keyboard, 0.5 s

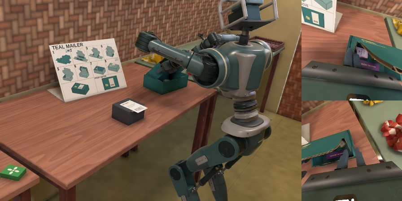R 306 539 1876, -46 76 46, 73 2 69, 22. L 112 591 1745, -56 63 54, 67 -3 74, 2. Base. Camera 723, 4 41 91, 99 -10 0

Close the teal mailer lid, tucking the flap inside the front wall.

R> a9 r79 w42 i4 q18 l13 z52 L> x2
